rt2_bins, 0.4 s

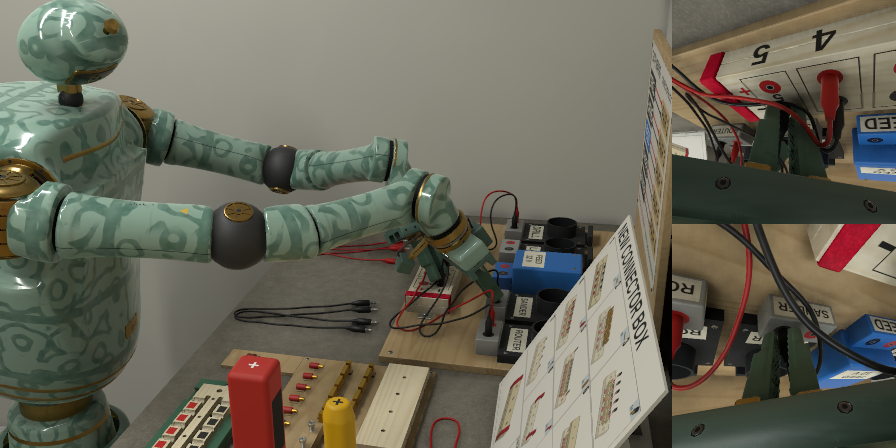R 760 -9 58, 52 22 -82, -42 91 -2, 9. L 675 58 60, 41 -40 -82, 70 72 0, 10. Base. Camera 653 -1240 625, -11 93 -34, 99 10 -3

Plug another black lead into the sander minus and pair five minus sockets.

0 127 128 134 130 125 129 255 128 128 134 126 125 127 255 128 128 128
